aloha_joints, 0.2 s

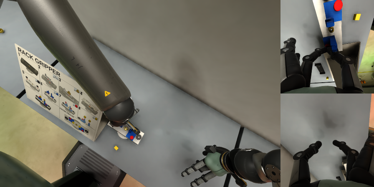R joints 115 77 -125 119 -79 0 -34, 402 -418 1003, 0 0 -100, -96 27 1, 30, tips 0 -25 145, 23 103 129, 0 23 147, -23 103 129. L joints 115 -12 -127 112 -48 8 -168, 365 -43 957, 4 7 -100, -96 29 -2, 0, tips 0 7 145, 23 -87 141, 0 -6 145, -23 -86 141. Torso joints 828. Base. Camera 274 -121 1582, 37 10 -93, 51 -85 11
[1.999, -0.211, -2.216, 1.956, -0.834, 0.145, -2.936, 0.00, 0.000, 0.007, 0.145, 0.023, -0.087, 0.141, 0.000, -0.006, 0.145, -0.023, -0.086, 0.141, 2.012, 1.346, -2.176, 2.074, -1.375, 0.003, -0.600, 0.24, 0.000, -0.025, 0.145, 0.023, 0.103, 0.129, 0.000, 0.023, 0.147, -0.023, 0.103, 0.129, 0.828, 0.000, 0.000, 0.000]

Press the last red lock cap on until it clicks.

[1.978, -0.220, -2.234, 1.940, -0.827, 0.135, -2.945, 0.00, 0.000, -0.003, 0.140, 0.023, -0.081, 0.144, 0.000, 0.009, 0.139, -0.023, -0.080, 0.144, 2.012, 1.342, -2.176, 2.069, -1.376, 0.006, -0.601, 0.24, 0.000, -0.025, 0.145, 0.023, 0.103, 0.129, 0.000, 0.023, 0.147, -0.023, 0.103, 0.129, 0.827, 0.000, 0.000, 0.000]
